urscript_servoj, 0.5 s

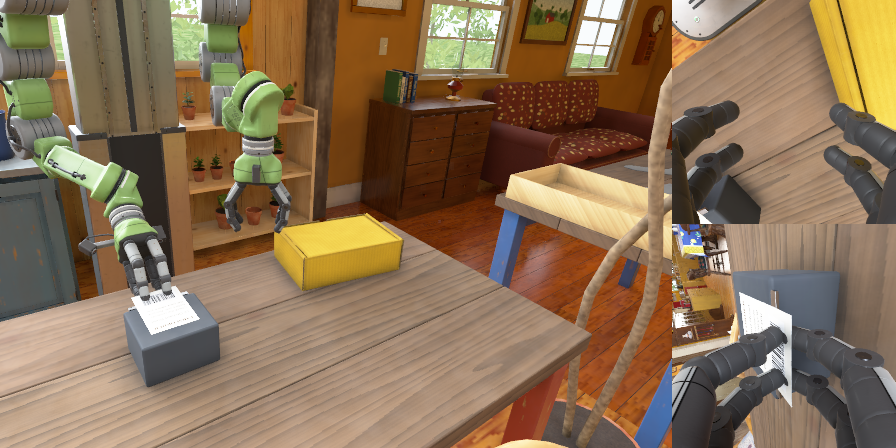R joints -18 -34 23 100 141 39 23, 504 -133 79, 87 0 -50, -50 0 -87, 0, tips 18 -8 146, 18 7 146, -18 7 146, -18 -8 146. L joints -15 -25 74 62 56 -143 -52, 444 100 140, 0 0 -100, 54 84 0, 66, tips 19 41 147, 18 -41 147, -18 -40 146, -18 41 146. Torso joints 752. Base. Camera 1214 -305 538, -71 56 -41, 59 80 7
servoj([-0.3083, -0.5870, 0.3999, 1.7414, 2.4656, 0.6810, 0.4081]) # right
rq_move(255) # right
set_thumb([0.018, -0.008, 0.146]) # right
set_index([0.018, 0.007, 0.146]) # right
set_middle([-0.018, 0.007, 0.146]) # right
set_ring([-0.018, -0.008, 0.146]) # right
servoj([-0.2618, -0.4444, 1.2841, 1.0832, 0.9757, -2.4871, -0.9086]) # left
rq_move(122) # left
set_thumb([0.019, 0.041, 0.147]) # left
set_index([0.018, -0.041, 0.147]) # left
set_middle([-0.018, -0.040, 0.146]) # left
set_ring([-0.018, 0.041, 0.146]) # left
set_torso([0.752])
set_base([0.000, 0.000, 0.0000])

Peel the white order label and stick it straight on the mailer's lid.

servoj([-0.3085, -0.5887, 0.4050, 1.7448, 2.4696, 0.6901, 0.3987]) # right
rq_move(254) # right
set_thumb([0.019, 0.001, 0.143]) # right
set_index([0.018, -0.004, 0.141]) # right
set_middle([-0.018, -0.003, 0.141]) # right
set_ring([-0.018, 0.004, 0.141]) # right
rq_move(121) # left
set_middle([-0.018, -0.041, 0.147]) # left
set_base([0.000, 0.000, -0.0001])
